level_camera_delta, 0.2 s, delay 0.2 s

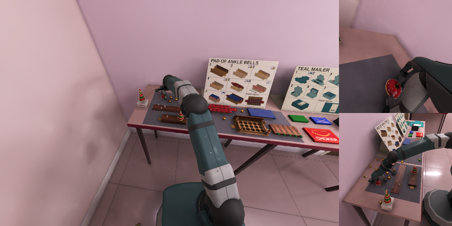R -49 579 755, 0 100 0, -28 0 96, 30, tips 16 16 107, 16 78 108, 6 43 74. Base. Camera 579, 0 72 70, 100 0 0

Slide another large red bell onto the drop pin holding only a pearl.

R501506500500500500495t501504499i501495500m500500499
